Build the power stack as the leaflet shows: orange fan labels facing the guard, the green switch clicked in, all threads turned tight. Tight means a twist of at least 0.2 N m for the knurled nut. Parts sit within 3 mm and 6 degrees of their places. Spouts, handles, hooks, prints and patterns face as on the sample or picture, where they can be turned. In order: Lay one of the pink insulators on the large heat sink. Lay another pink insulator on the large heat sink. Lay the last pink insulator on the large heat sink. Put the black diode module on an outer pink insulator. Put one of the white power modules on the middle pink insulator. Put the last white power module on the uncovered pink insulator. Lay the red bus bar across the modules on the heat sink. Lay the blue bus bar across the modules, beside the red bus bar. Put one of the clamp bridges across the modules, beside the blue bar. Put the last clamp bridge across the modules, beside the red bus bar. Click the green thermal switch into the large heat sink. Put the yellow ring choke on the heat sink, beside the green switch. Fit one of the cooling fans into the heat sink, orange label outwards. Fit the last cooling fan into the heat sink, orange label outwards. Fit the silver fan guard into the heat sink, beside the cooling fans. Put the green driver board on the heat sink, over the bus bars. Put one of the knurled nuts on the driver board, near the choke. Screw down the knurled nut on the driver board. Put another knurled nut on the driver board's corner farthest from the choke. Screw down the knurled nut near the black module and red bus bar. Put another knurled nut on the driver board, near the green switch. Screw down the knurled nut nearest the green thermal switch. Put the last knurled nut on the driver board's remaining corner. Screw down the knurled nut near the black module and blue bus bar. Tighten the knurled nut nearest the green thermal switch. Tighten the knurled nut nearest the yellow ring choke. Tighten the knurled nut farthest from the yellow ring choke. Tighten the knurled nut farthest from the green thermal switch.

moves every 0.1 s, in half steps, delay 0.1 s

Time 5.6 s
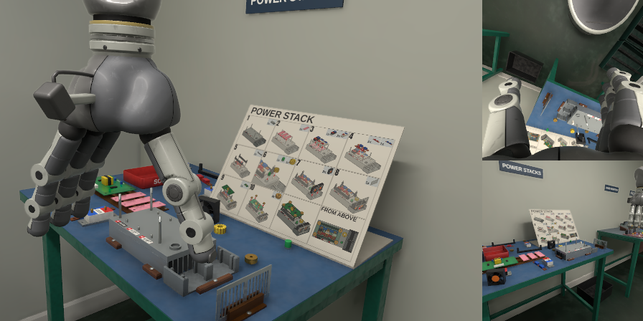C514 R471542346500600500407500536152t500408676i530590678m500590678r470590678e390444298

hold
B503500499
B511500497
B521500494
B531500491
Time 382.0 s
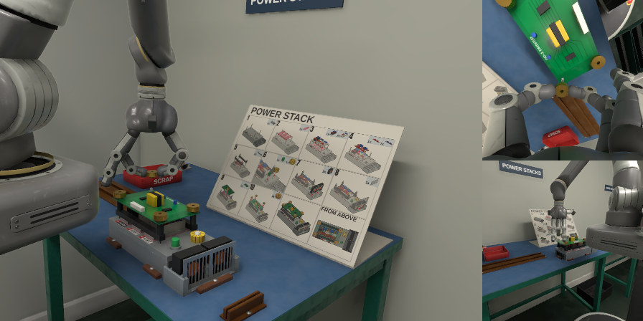C514 R452563464500600500402500483020t500476658i530595676m500519660r470595677e452423395

R500502500
R498504500
R496510500500498500500
R498516500
R500520500
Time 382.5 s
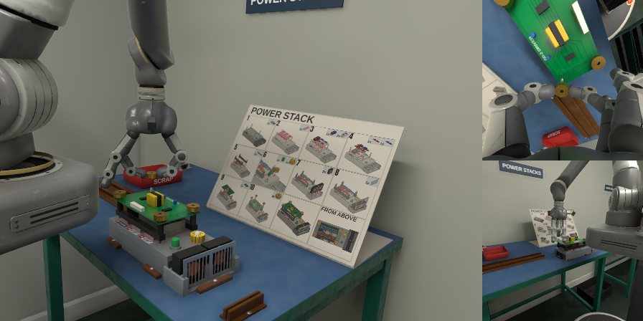C514 R451564464500600500402500482020t500476658i530595676m500519660r470595677e454424397

R500522500502500500500
R500522500
R500520500
R500512500
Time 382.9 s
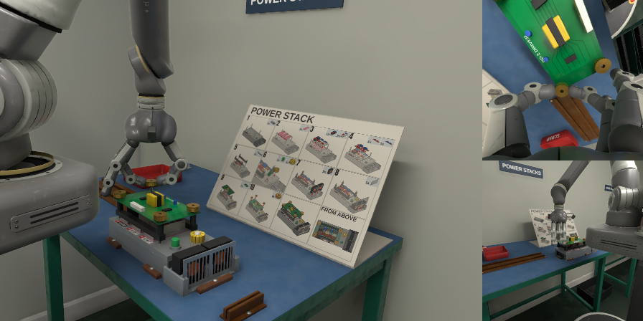C514 R452569464500600500402500482020t500476658i530595676m500519660r470595677e457426400

R500506500
hold
hold
R502500500500510500500
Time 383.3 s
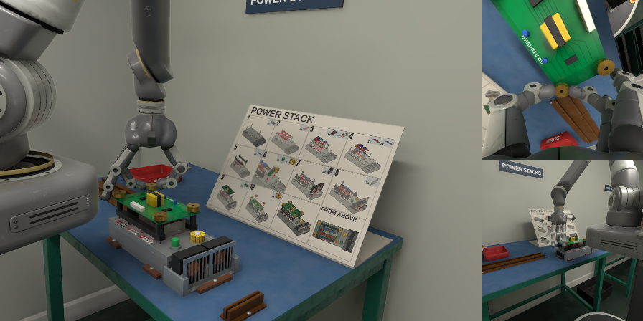C514 R451571465500600500402500482020t500476658i530595676m500519660r470595677e458426400

R502500500500524500500
R502500500500554500500
R502500500500584500500
R502502500500596500500
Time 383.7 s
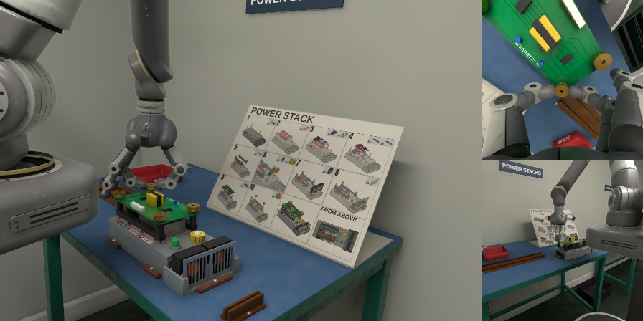C514 R452571465500600501401500513020t500476658i530595676m500519660r470595677e453425402

R502502498498598500500
R502500498500598500500
R500500498500598500500t500503500m500492496
R500500498500598500500
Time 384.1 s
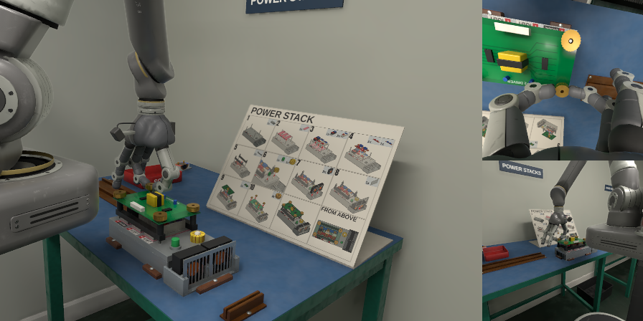C514 R452571465500600500437500578020t500476658i530595676m500519660r470595677e446423405

R500502498500598500500
R500500498500598500500
R500500498500598502500
R500502498500598502500e490498506
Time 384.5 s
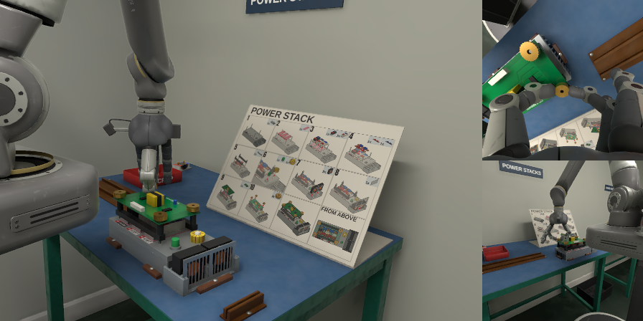C514 R452571465501600500508500600020t500476658i530595676m500519660r470595677e441422407

R498500498500598500500
R498500498500596500500
R498502498500596500500
R498500498500598500500
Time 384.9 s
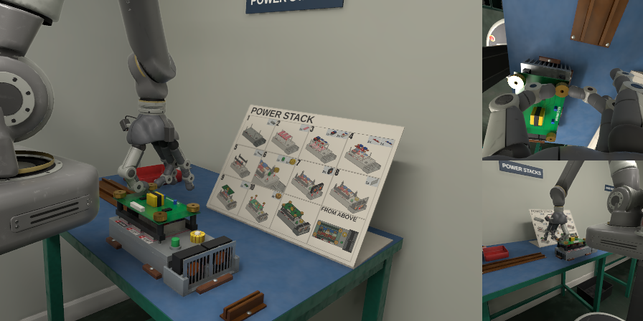C514 R452571465500600500575500566020t500476658i530595676m500519660r470595677e438421408

R498500500500596500500
R498502500500596500500
R498500500500590498500
R498500500500556498500
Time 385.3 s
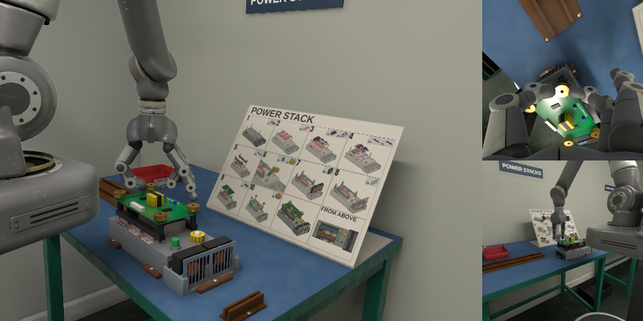C514 R452571464500600500600500497020t500476658i530595676m500519660r470595677e435421410

R498500500500522500500
hold
hold
Rt500502499m500494498
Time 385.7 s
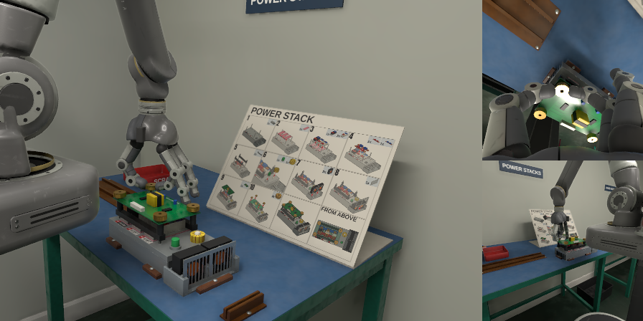C514 R452571464500600500598500479020t500476658i530595676m500519660r470595677e435421410

Rt500501499m500498499
R498500502t500499500m500501500
Rt500498500m500502500
Rt500496500m500503499
Rt500496500
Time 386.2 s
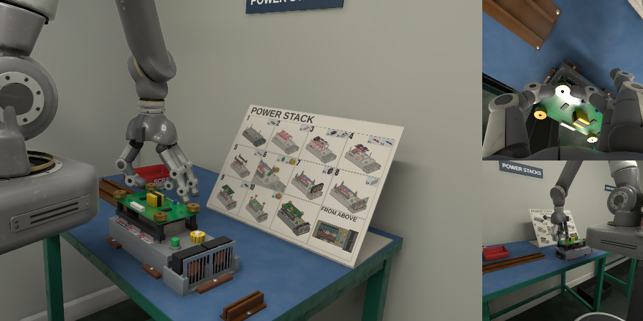C514 R452571465500600500598500480024t500474658i530595676m500522660r470595677e435421410

Rt500498500
Rt500499500i500504498m500502500r500504498
R500500500500492500500i500516491r500516491
R500500500500456500500i500517491r500522486e512502496
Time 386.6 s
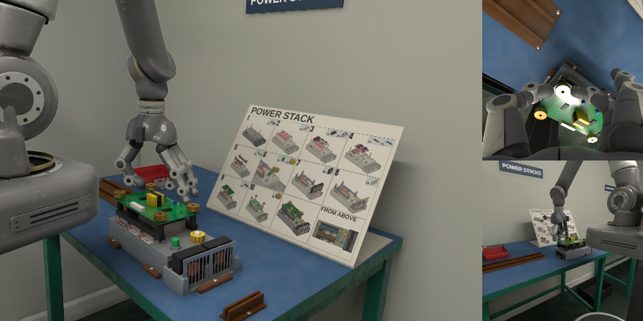C514 R452571465500600500598500482029t500472658i530600674m500524659r470600674e435421410

R500500500500416500500i500516490r500521486
R502500498500400500500t500501500i500515490r500514490
R500500498500398500500i500512490r500509494
R500500500500398500500i500509493r500505496
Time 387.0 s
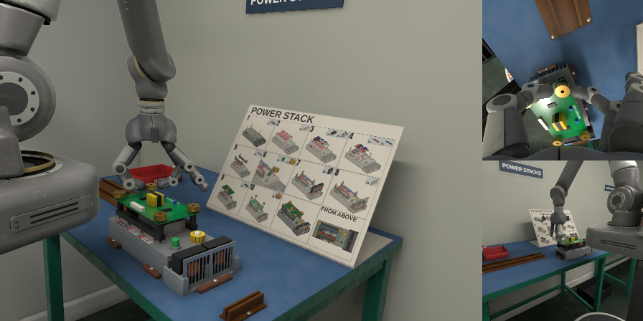C514 R452571465500600500586500551029t500473658i530620661m500525660r470622659e438421408

R500500500500398500500
R500500500500398500500i500502498r500501499
R500500500500398500500r500503497e524504490
R500500500500398500500i500501499r500504496
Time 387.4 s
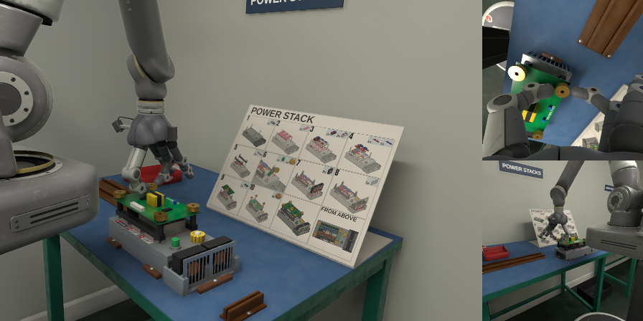C514 R452571465500600500523500597028t500473658i530622660m500525660r470622660e442422407

R502500498500396500500i500505496
R500500498498394500500i500505496r500504496
R500500500498394500500i500502498
R500500502500394500500r500503497
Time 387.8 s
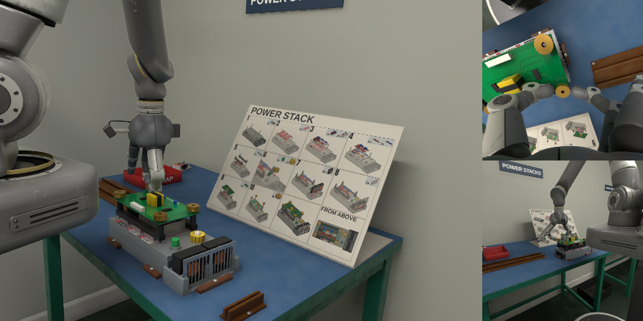C514 R452571465501600500444500583028t500473658i530625657m500525660r470622660e447423405

R500500500500394502500
R500500498500392500500t500503500m500497501e538512485
R500500500500390500500t500510500m500490501
R500500500500394500500t500502499i500502498m500497499r500503497
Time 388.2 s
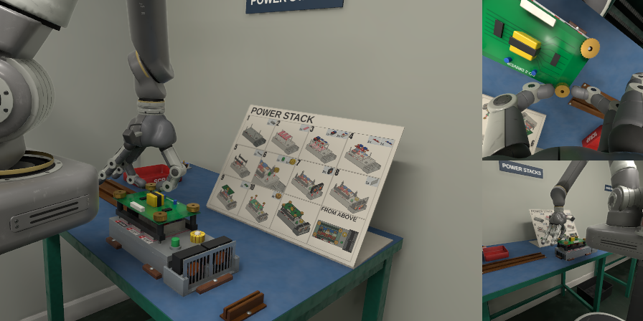C514 R452571464500600500401500512023t500476658i530622659m500522660r470621660e455425402

R500500502500432500500t500504498i500499501m500494497r500500499
Rt500505496i500495504m500491494r500496503
R500500500500498500500i500492506r500494505
Rt500507497i500491507m500490496r500494504
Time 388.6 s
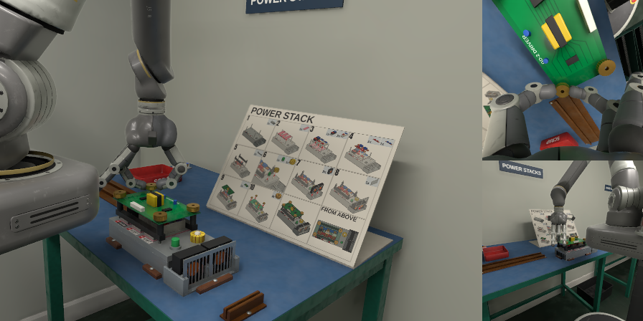C514 R452571465500600500402500482019t500478657i530617664m500520659r470614666e458426401

Ri500492506r500496503
R500498500500506500500i500492505r500497502
R500498500500544500500t500507497r500495503
R500500500500590500500i500495503m500490495r500497502
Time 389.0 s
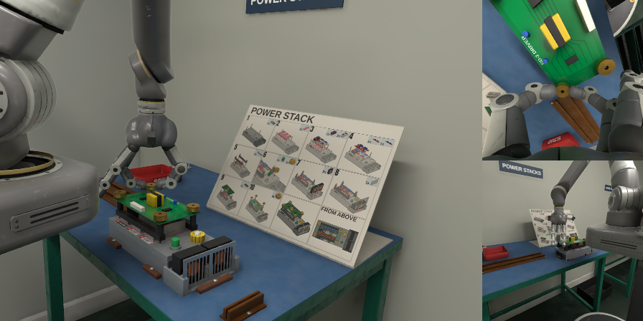C514 R452571464500600500400500496018t500478657i530607670m500520660r470609670e456426401

R500500500500608500500i500493504r500497502
R500500500500608500500i500493504r500496502
R500500500500606500500r500498501
R500498500500606500500i500497501r500498501
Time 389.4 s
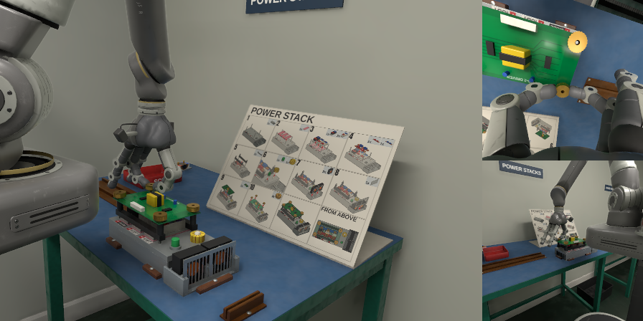C514 R452571464500600500431500572018t500478657i530600674m500520659r470604672e448423404

R500498500500608500500i500497501r500497502
R500500500500608500500
R500500500500606500500i500496501
R500498500500604500500i500497501r500499500e486498506
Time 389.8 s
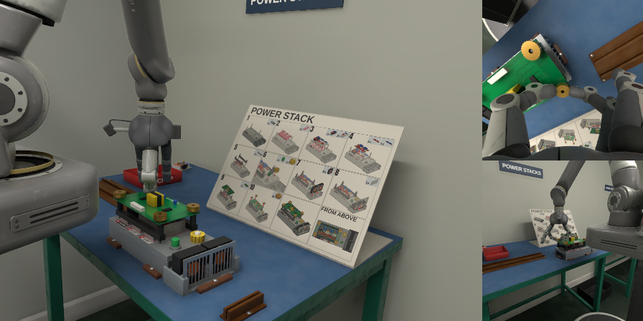C514 R452571464500600500508500600018t500478658i530597675m500520659r470602674e442422407

R500498500500602500500
R500500500500602500500
R500500500500602500500r500498501
R500498500500602500500
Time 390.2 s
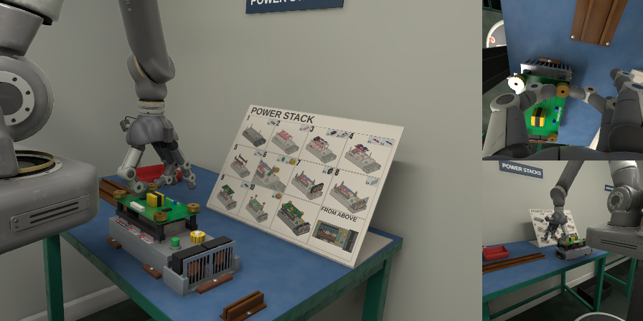C514 R452571464500600500577500564018t500478658i530595676m500520659r470601674e439421408

R500498500500602500500t500505498m500492497
R500500502500602500500t500502499m500497499r500501500
R500500500500596500500t500499500m500501500r500502499
R500498500500530500500t500498500m500502500
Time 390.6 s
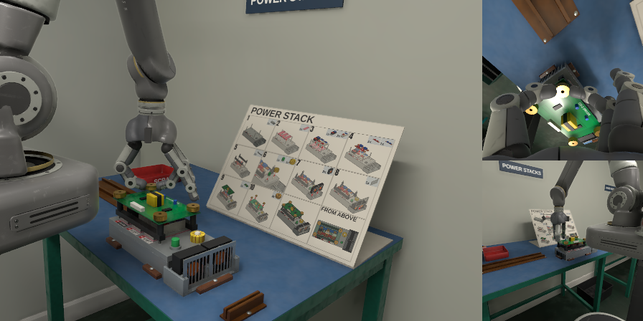C514 R452571464500600500600500491020t500477658i530595676m500521660r470601674e435421410

R500500500500446500500t500497500m500503500
R500500500500406500500t500497500
R500500500500396500500t500497500m500502500e520502492
R500500500500396500500
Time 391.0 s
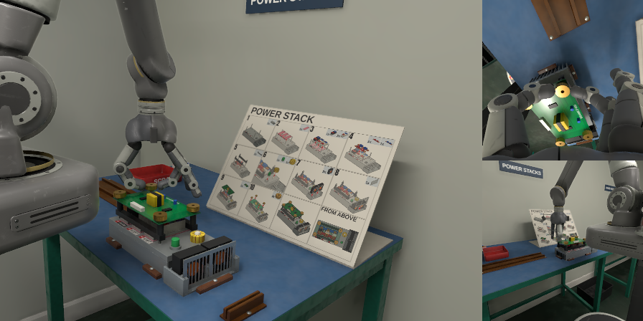C514 R452571465500600500588500548026t500474658i530595676m500524660r470601674e438421409

R500500500500398500500i500510495r500508495
R500500500500398500500i500517491r500514491
R500500498500396500500i500517490r500518488
R500500498500396500500i500516489m500501500r500514490
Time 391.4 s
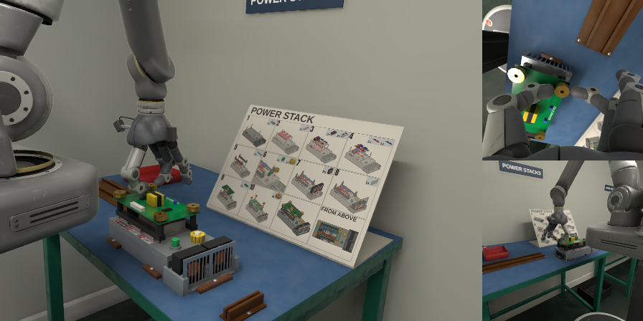C514 R452571465500600500526500596028t500473658i530609669m500524660r470614666e441422407

R500500500500396500500i500513490r500510492
R500500500498394500500i500510493e528508488
R500500500498394500500i500506495r500503497
R502500500500394500500i500503497r500502498
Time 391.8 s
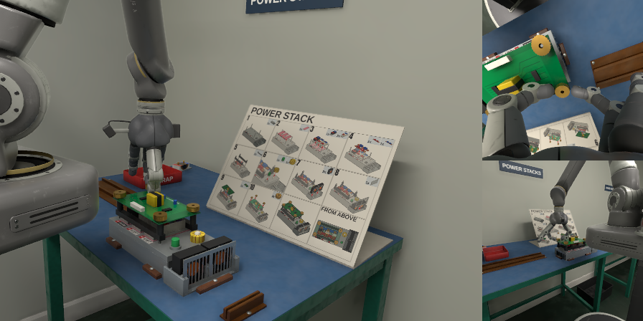C514 R452571465500600500447500585029t500473658i530624658m500525660r470623658e447423405

R500500500500394500500i500501499
R500500500500392500500t500502500m500498500
R500500500500392500500t500510500m500490500
R500500500500392500500t500501500i500503497m500497499e544514485
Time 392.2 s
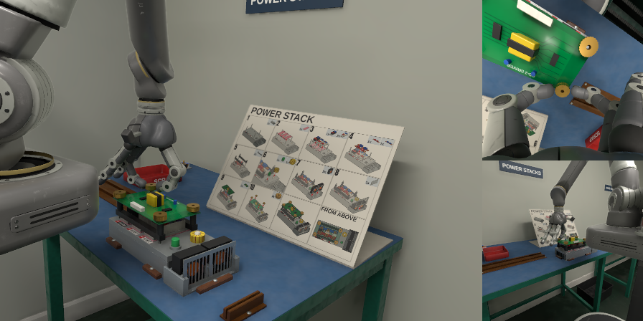C514 R452571465500600500401500517024t500475658i530622659m500523660r470622659e453425402

R500500500500422500500m500499500
R500500500500470500500t500500499m500497498r500502498
R500500500500496500500t500504497i500499501m500491496r500499501
Rt500507496i500496504m500487494r500495504
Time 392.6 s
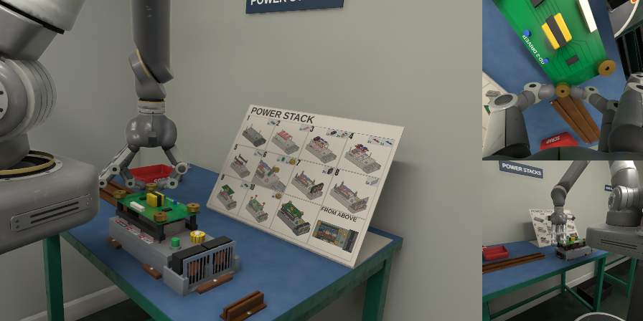C514 R452571465500600500402500482021t500476658i530621661m500520660r470621660e458426400

Rt500506497i500493506m500489495r500492506
R500500500500534500500t500506498i500492506m500489495r500491507
R500500500500580500500t500506498i500492506r500492506
R500498500500602500500i500493505r500492505
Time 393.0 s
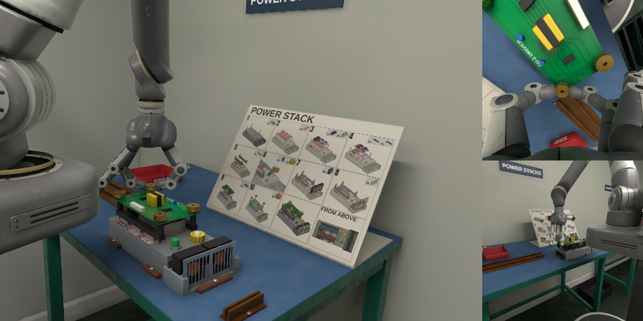C514 R452571465500600500401500511018t500477657i530612667m500519659r470612667e454425402

R502498498500606500500i500494504r500496503
R500500498500608500500i500497502r500496502
R500500500500608500500i500498501m500489495r500496502
R500500498500608500500i500498501r500498501
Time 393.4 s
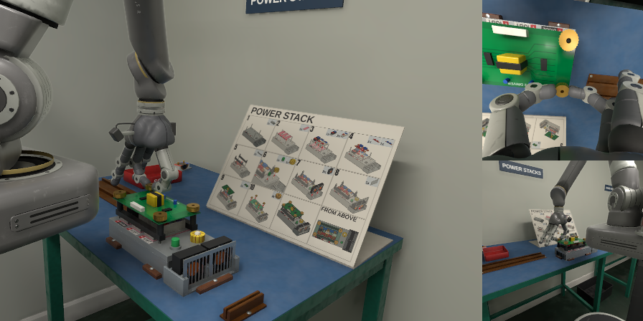C514 R452571465500600500442500581018t500477657i530607671m500519660r470605672e447423405

R500500498500608500500r500496502
R500500500500606500500i500497502r500495502
R500500500500604500500
R498500500500602500500r500495502
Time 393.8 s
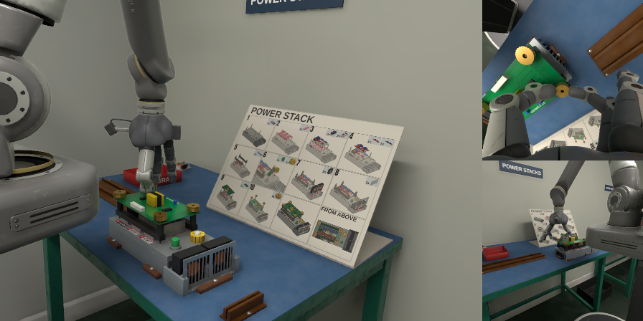C514 R452571465500600500521500598018t500477657i530604673m500519660r470600674e441422408

R498500500500602500500i500499500r500495502
R498498500500602500500i500501499e488498502
R498498500500602500500i500500499
R498500500500602500500i500498501m500490495
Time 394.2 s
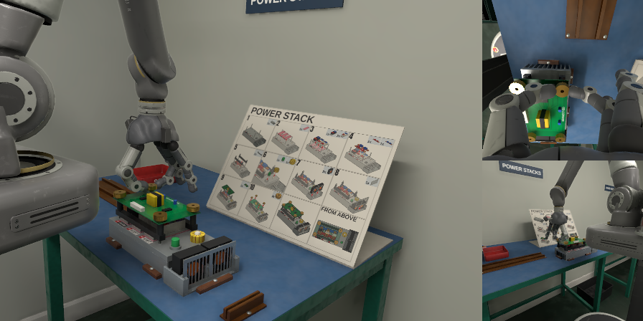C514 R452571464500600500585500553018t500477657i530603673m500519660r470595676e438421409

R498500500500602500500t500502499i500499501m500495498
R498500500500602500500t500499500m500500501r500501500
R498500502500554498500t500498500m500501500
R500500502500470498500t500497500m500503500
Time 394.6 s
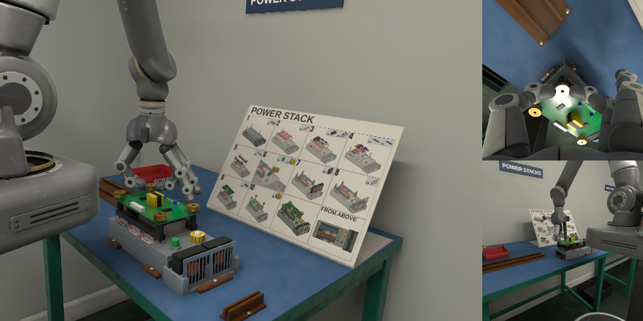C514 R452571465500600500600500491021t500476657i530603673m500521660r470596676e435421410

R500500500500414500500t500496500m500503499
R500500500500396500500
R500500500500396500500
R500500500500398500500t500499500i500508494m500501500r500510494e522502490
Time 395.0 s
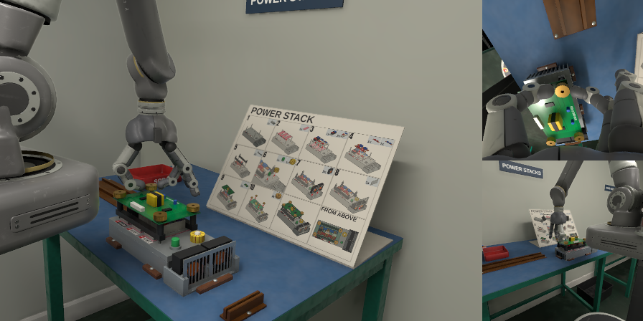C514 R452571465500600500580500560027t500473657i530602673m500524660r470596676e438421409

R500500500500398500500i500511492r500517490
R500500498500398500500i500513491m500501500r500516490
R500500500500398500500i500515489r500515490
R500500500500396500500i500512491r500512492
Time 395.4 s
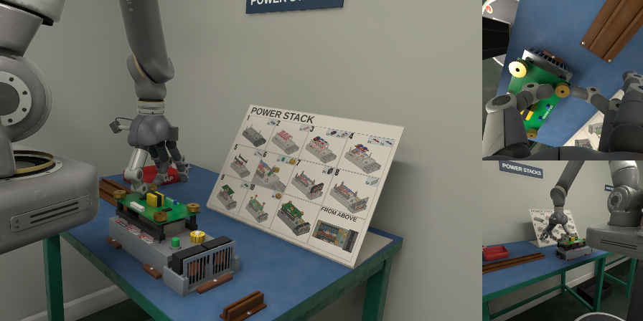C514 R452571465501600500513500599029t500472657i530616664m500524660r470614665e442422407

R500500500500394500500r500509493
R500500498498394500500r500506495
R500500500498394500500i500501499
R502500500500392500500e534510485
